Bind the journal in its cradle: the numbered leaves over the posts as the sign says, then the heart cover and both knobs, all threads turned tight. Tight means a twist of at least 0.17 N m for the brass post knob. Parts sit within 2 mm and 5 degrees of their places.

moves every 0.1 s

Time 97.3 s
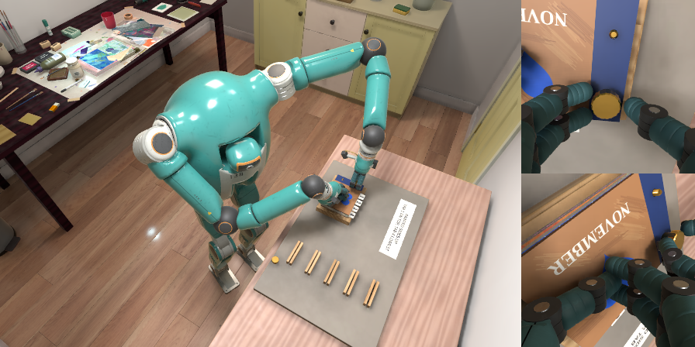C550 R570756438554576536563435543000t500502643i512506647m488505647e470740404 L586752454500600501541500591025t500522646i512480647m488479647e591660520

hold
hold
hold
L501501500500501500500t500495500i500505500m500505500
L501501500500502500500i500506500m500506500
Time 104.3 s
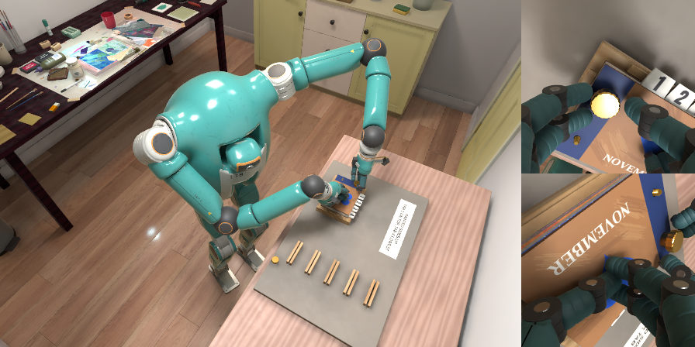C550 R570756438554576536563435543000t500502643i512506647m488505647e470740404 L586752453500600500507500400025t500522646i512480646m488480646e592660519

L501500500500445499500
L501500501499446500500
L502500500499445500500e499497499
L501500500500445500500
L501500500500445500500
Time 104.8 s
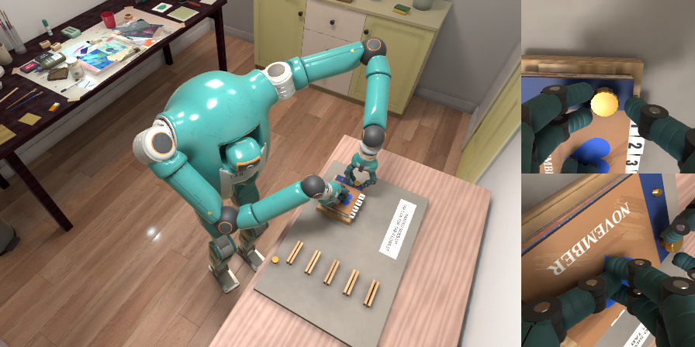C550 R570756438554576536563435543000t500502643i512506647m488505647e470740404 L587752453500600500590500456025t500522646i512480646m488480646e591659519

L500502502500446500500
L501500501500445500500
L500500501499445500500e499496500
L500500501499445500500
L500500501500446500500
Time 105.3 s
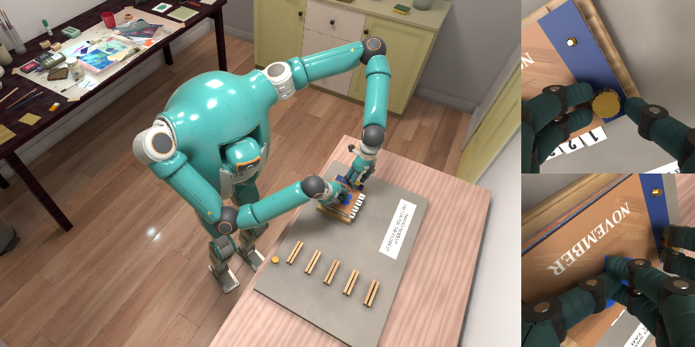C550 R570756438554576536563435543000t500502643i512506647m488505647e470740404 L587752454500600500583500555025t500522646i512480646m488480646e591659519

L500501501500445500500
L499500500500449500500
L500500500500468500500
hold
hold
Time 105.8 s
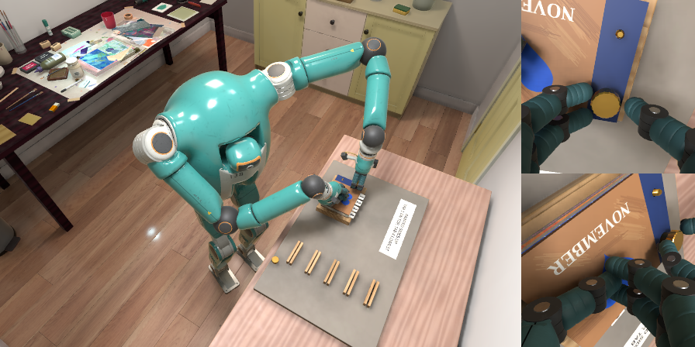C550 R570756438554576536563435543000t500502643i512506647m488505647e470740404 L587752454500600500538500593025t500522646i512480646m488480646e591659519

L500500500
Lt500496500i500503501m500503501
L500500500500501500500t500495500i500504501m500504501
L500500500500502500500t500495500i500504500m500504500
L500500500500503500500t500495500i500506500m500506500
L500501500500505500500t500500499i500506500m500503500
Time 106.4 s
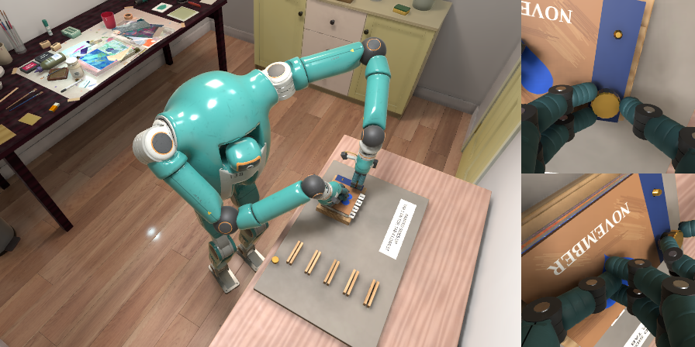C550 R570756438554576536563435543000t500502643i512506647m488505647e470740404 L586752454500600500541500591017t500518646i512484647m488484647e591659519

L501501500500508500500t500498499i500501499m500502499
L501502500500513500500t500494498i500503498m500504498e500498498
L501502500500529500500t500489496i500505497m500506497
L501502500500545500500t500489496i500508497m500507497
L501501500501553500500m500506498
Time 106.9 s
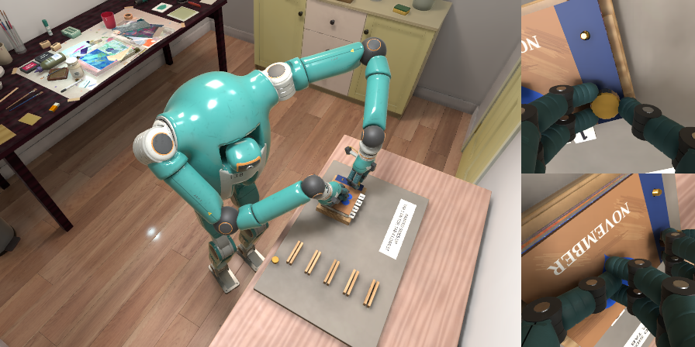C550 R570756438554576536563435543000t500502643i512506647m488505647e470740404 L587753454500600500583500556015t500516645i512484646m488485646e591659519

L500501499501554500500t500492497i500507498e500498497
L500501499501554501500t500491497
L500501499500554500500
L500501499500554500500t500492497
L500501499501553500500t500491496
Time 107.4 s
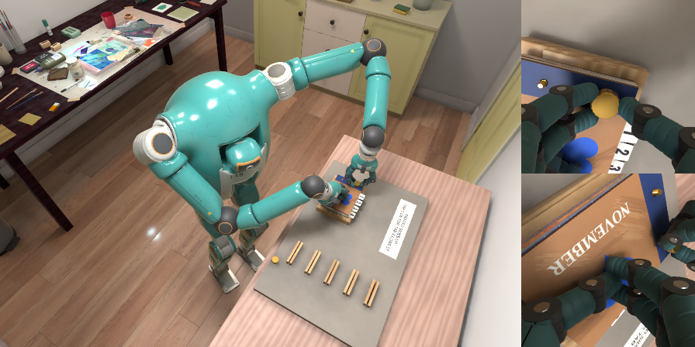C550 R570756438554576536563435543000t500502643i512506647m488505647e470740404 L587753454500600500591500458015t500516645i512484646m488485646e592660519

L500501499501554500500e500498498
L500501499500554500500t500491497
L500501500500554500500i500508497
L500501500500555500500t500492498i500507498
L500501500500554500500t500491497i500508497
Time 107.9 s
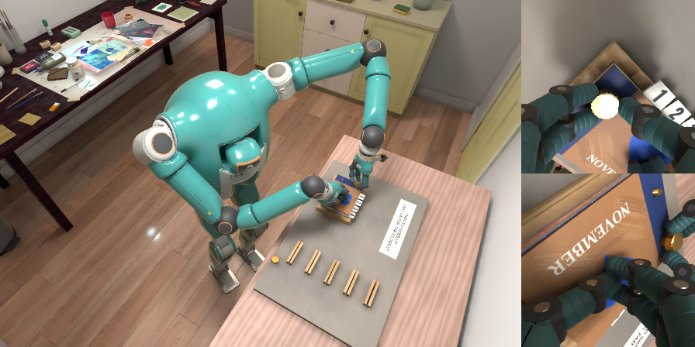C550 R570756438554576536563435543000t500502643i512506647m488505647e470740404 L586753453500600499510499400015t500516645i512484646m488485646e592660519

L500501500500554500500e500499499
L500501500500554500500
L500500500500555500500
L500500500500554500500
L500501500501554500500t500493498i500507498m500505499e500499499
